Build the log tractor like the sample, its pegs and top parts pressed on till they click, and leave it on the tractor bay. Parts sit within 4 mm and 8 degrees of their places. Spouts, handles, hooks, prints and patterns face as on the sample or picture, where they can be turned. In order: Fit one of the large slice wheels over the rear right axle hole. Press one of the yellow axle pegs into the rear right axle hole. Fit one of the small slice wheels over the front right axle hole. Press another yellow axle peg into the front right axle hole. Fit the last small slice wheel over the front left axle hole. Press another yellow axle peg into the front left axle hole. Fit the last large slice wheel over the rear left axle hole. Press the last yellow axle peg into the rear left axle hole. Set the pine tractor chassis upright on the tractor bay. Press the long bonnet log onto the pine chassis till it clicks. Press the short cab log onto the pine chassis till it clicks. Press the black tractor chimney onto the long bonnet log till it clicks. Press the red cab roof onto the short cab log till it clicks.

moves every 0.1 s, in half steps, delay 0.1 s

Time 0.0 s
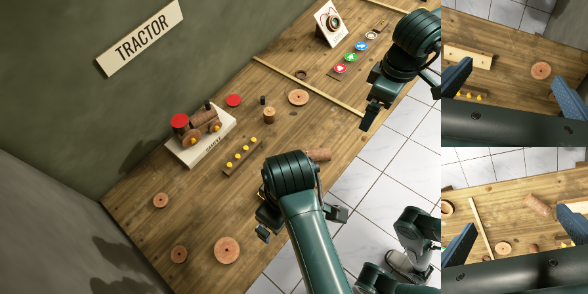C559 R569644349500600500436500423110e639599377 L509647289501600500435500424110e530603219

hold
B504500499
B513499497
B527498493
B540497490
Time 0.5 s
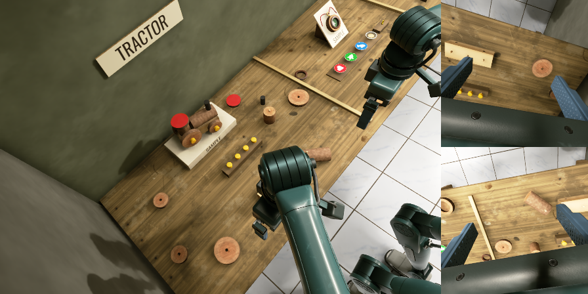C559 R567643351499600501436500423110e637599378 L507646292500600500435500424110e528603221

B549497488
B556496486
B560496485
B562495484
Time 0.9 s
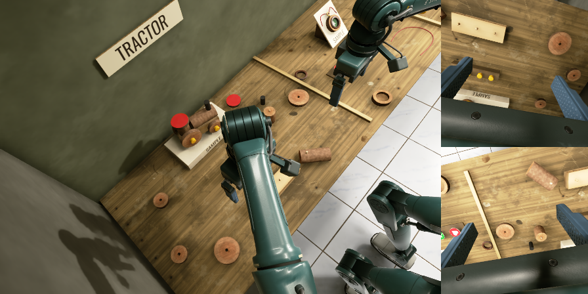C559 R555644370500600501433500426110e627599393 L492646314500600500432500427110e512603239

B560495485
B555496486
B546497488
B536498491
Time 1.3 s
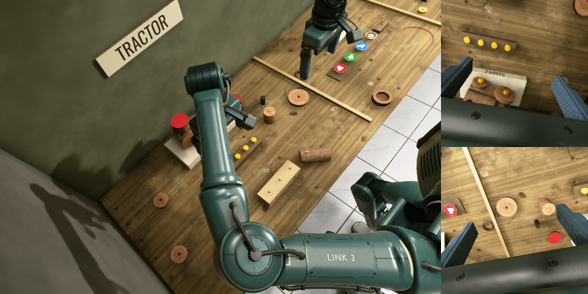C559 R541644393500600500429500429110e614599412 L477647340501600500428500430110e493603264

B524498494
B511499497
hold
hold
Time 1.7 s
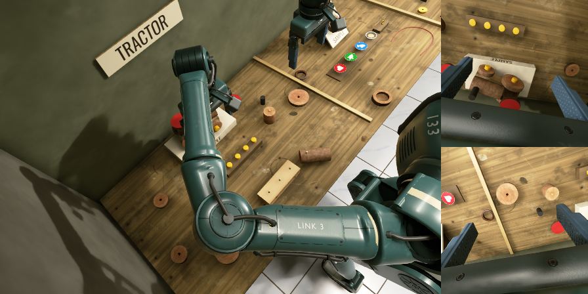C559 R537644401500600500428500430110e609599421 L471647349501600500427500431110e484603276

hold
hold
hold
hold
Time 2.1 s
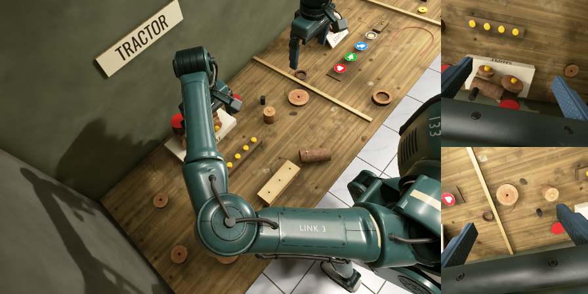C559 R537644401500600500428500430110e609599421 L472647348501600500427500431110e485603275

R493506482500510500467 L487500473500498500483
R484514465500520500500 L471502447500496500500
R477520447500528500500 L460504421500494500500
R474524441500534500500 L454504410500492500500
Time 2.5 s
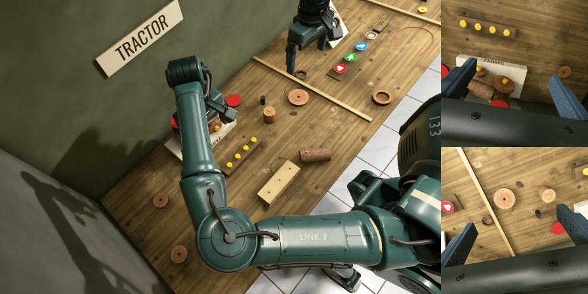C559 R535646396500600500422500438110e607599420 L468647340501600500429500430095e484604270

R472526439500536500500 L454506404500490500500
R472524439500536500500 L458514406500490500500
R472524439500536500500 L469528406499492501500
R474528438500534500500 L482544407499492501500
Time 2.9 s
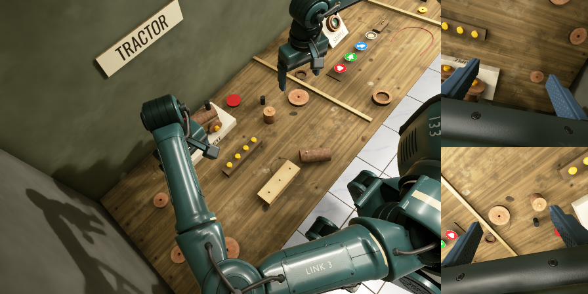C559 R529651382500600501408500461090e598599415 L458649320500600501434501425093e486610254

R475530439499534501500 L498560417500490500500
R478530442499536501500e466500469 L511572429500490500500
R480534444500536500500 L522580438497490500500
R481536445500534500500 L529584445497492500500
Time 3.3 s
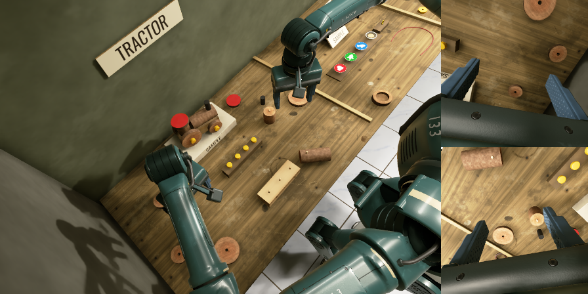C559 R524658369500600500401500487077e590600408 L459663302500600500439500420093e492619238

R482540446500534500500 L532586447500492500500
R482540446500536500500 L532586447500492500500
R484542448500536500500 L532586447500492500500
R485546449500536500500 L532584450500492500500e543524459
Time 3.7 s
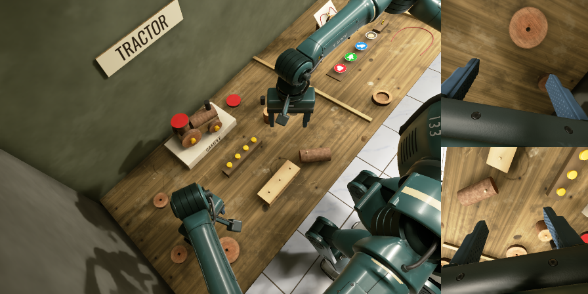C559 R520667357501600500401501514077e582602400 L466682291500600500445500417093e500626226

R487548451499536501500 L529574456500494500500e538524464
R488550449500536503500 L522556466500494500500
R490550451500534500500 L511530480
R490550451500534500500
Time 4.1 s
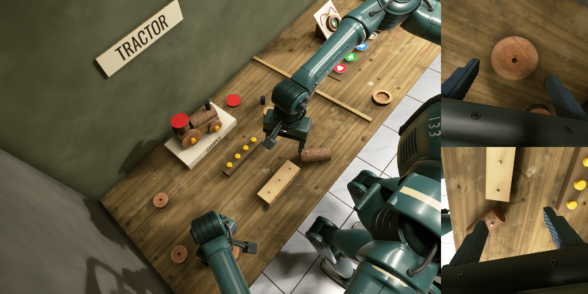C559 R517677346500600500408500540077e576606393 L472697282500600500449500414093e508631218

R487548451500536500500
R488548452500534500500 L500500500
R491544458500530500500
R493534468501524501500e487550485
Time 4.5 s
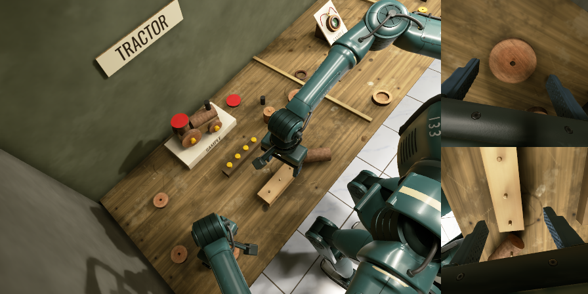C559 R515688335501600500422500562077e570612383 L472697282500600500449500414093e508631218

R496518482500512503500e491544497
R499506493499504501500e500522506
R500500500e500504503
hold
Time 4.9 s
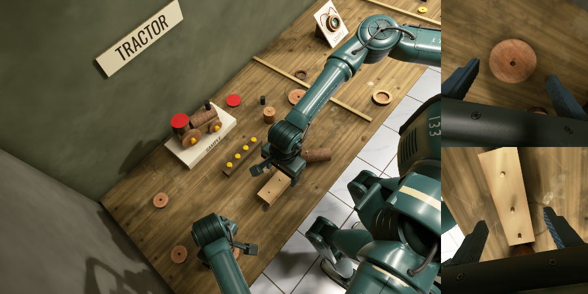C559 R514692331500600500428500569077e568619381 L472697282500600500449500414093e508631218

hold
R500518500e499522501 L503520503
R499536499e499546501 L504540504e497502503
R499540499e500548500 L503544503501500499500e497506503
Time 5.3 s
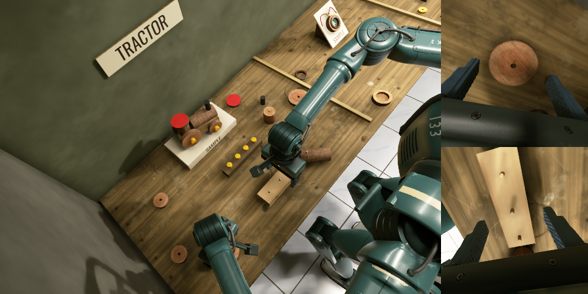C559 R514694332500600500427500569077e568621382 L472700282500600499449500414093e508630218

R501530499500498500500e500534500 L501532501e493498504
R501516499 L501518499
hold
R500500500
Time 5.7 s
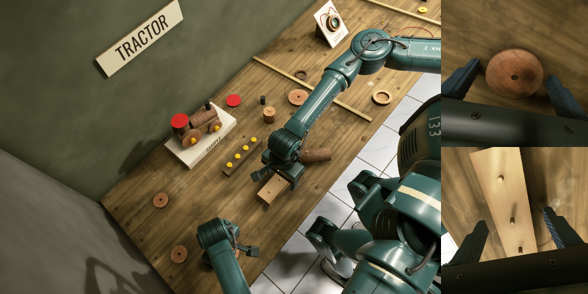C559 R514700331500600500427500568077e568629382 L473706282501600500449500414093e507630219

hold
R500502500500500500483
R501514499
R501526499e499528496
R501526499e501532499
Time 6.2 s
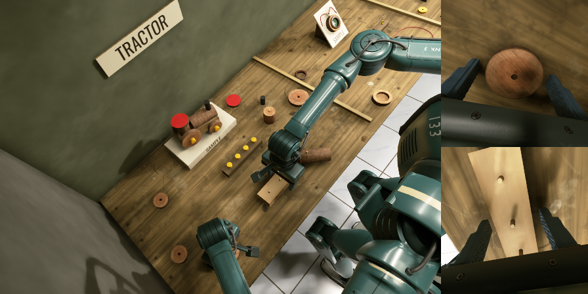C559 R514702331500600500427500568063e568629382 L472706282500600500449501414093e507630219

R500518500e500522497
hold
R500502500
hold
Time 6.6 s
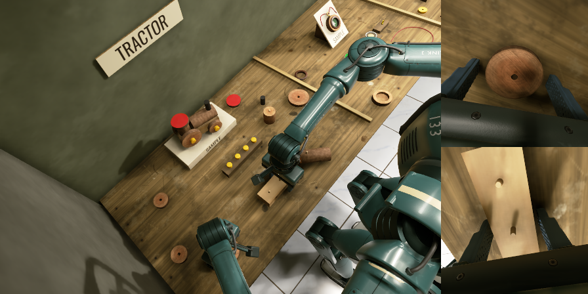C559 R514705331500600500427500568060e569634381 L472706282500600500449501414093e507630219

hold
R500500500500500500460 L500500500500500500460
R500500500500500500460 L500500500500500500460
R500500500500500500460 L500500500500500500460
R500500500500500500460 L500500500500500500460
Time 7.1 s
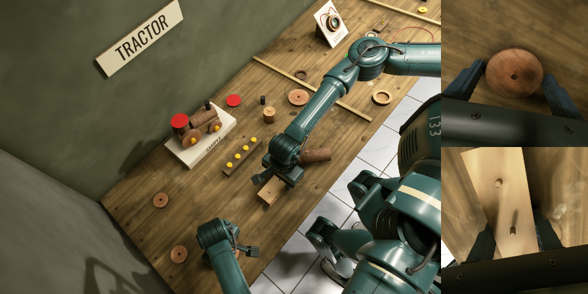C559 R514705331500600500427500568047e569634381 L472706282500600500449501414078e507630219

R500500500500500500490 L500500500500500500460
R500500500500500500490 L500500500500500500490
R500492500500500500490 L500500500500500500490
R500482500 L500500500500500500490
R500470500
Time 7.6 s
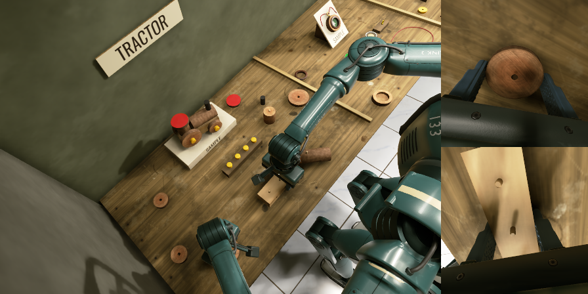C559 R514704331500600500427500568047e569634381 L472706282500600500449500414073e507630219

R500460500
R506454497496504496500
R520448491491512492500
R531454486487520487500
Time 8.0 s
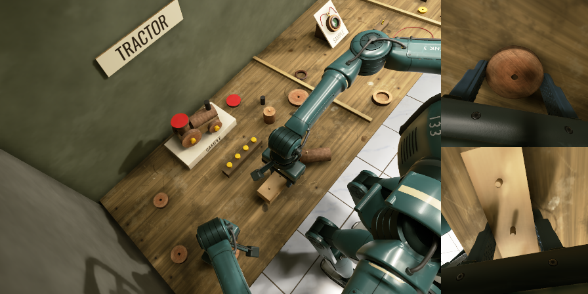C559 R515696331501600499428501569047e569630383 L472706282500600500449501414073e507630219

R537468483484524485500
R538480481481526485500
R541484478479526485500
R539484480479526485500 L500492500
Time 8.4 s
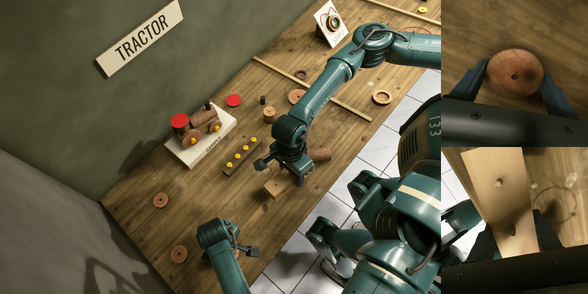C559 R522689327510599487441517579047e571629388 L472706282500600500449500414073e507630219

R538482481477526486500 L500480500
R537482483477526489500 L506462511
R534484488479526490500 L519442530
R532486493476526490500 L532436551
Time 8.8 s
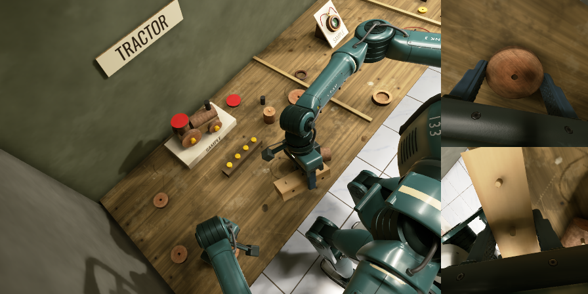C559 R531685323515593468461536585047e575633396 L473702283500600500449501414073e507630218

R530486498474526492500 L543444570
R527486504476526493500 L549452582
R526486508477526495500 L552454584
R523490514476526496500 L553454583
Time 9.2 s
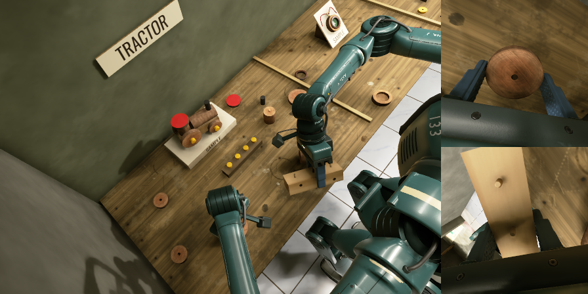C559 R538682323512585448481553583047e583639406 L481689297500600500449500414073e500627225

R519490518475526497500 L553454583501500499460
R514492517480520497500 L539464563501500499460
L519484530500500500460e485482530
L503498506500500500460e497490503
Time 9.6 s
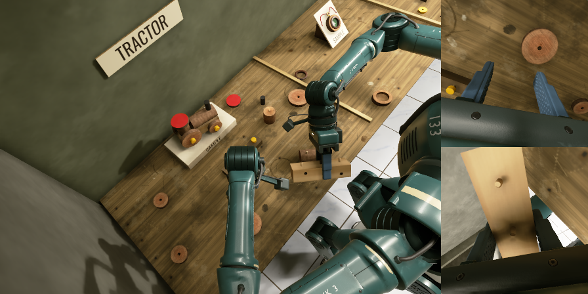C559 R542680326503574433497567574047e595645415 L492679314500600500449500414051e491621239

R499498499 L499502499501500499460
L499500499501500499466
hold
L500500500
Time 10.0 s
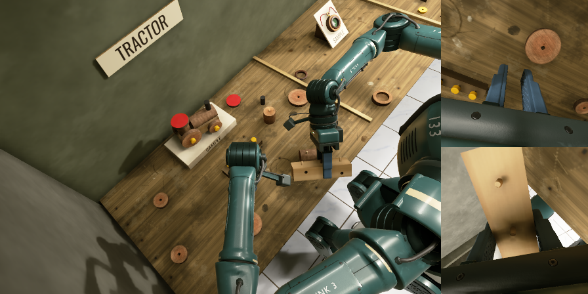C559 R542680326503574433497567574047e595645415 L492679314501600500449500414015e491620239

hold
R500498503497502500500 L500502494500500500540
R504496513492510500500 L494506469500500500540
R509492523483518500500 L488516446500500500540
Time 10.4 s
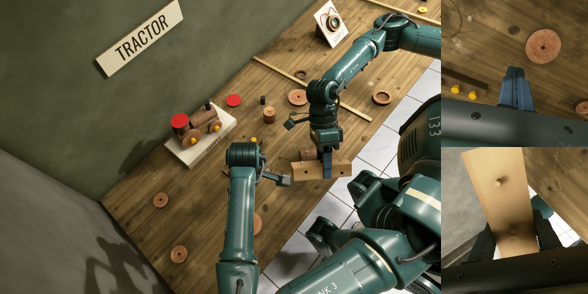C559 R542680327503574432498568574047e595645415 L492679314501600500449501414004e491620239

R513488530479522502500 L488548446499500501540
R513488535476526502500 L491578455499500501540
R512488537475528503500 L493578465500500500540
R513488538473526505500 L494560475500500500540
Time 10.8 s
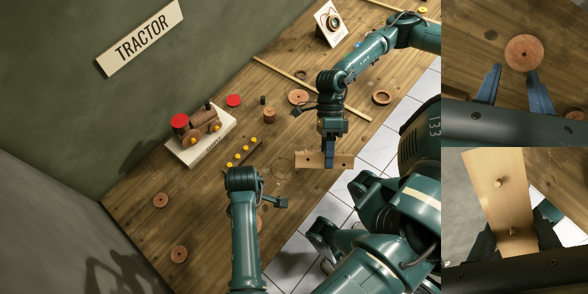C559 R544678333490563423508578562047e609651422 L490689303500600500449500414040e497626229

R513486538475526506500 L496532487499500501540
R513488538476526507500 L500510497499500501535
R513490538476526510500 L500500500500500500500
R512490539476528510500 L500500500
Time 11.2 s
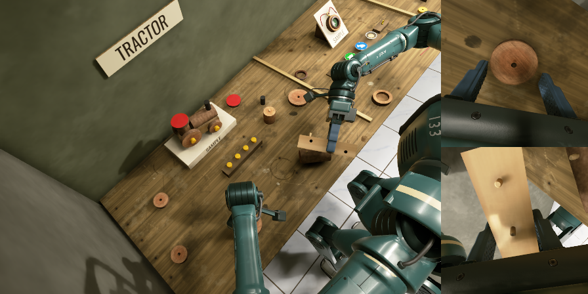C559 R547675341471546416515589544047e628657425 L489698300500600500449500414076e498627227

R510492541477528512500
R510492541479526513500
R513492541478526514500
R513492541478526514500
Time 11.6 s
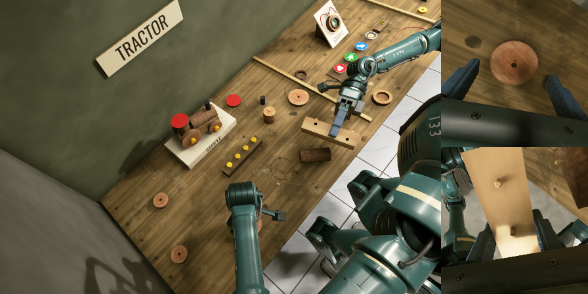C559 R549673350451528418514596524047e646662424 L489698300500600500449500414093e499627227

R513494544479528516500
R512494542482526516500
R512494537485522516500
R509494531487518513500
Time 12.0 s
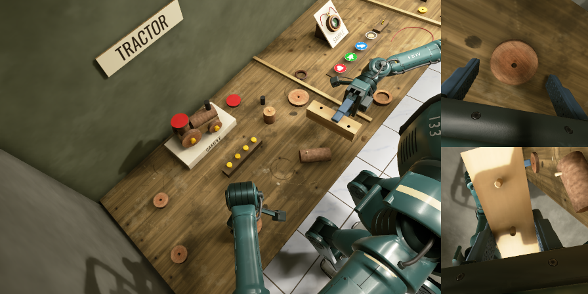C559 R552672360432509427506600506047e663667418 L489698300500600500449500414093e499627227

R503496517493512507500
R501498504497504503500
hold
hold
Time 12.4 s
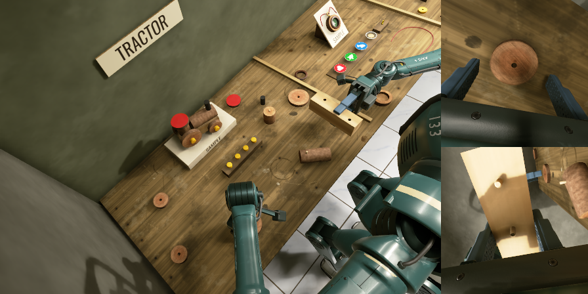C559 R553671364426500433500600500047e669670413 L489698300500600500449500414093e499627227

L501518501
L501538501
L500540500
L500532500
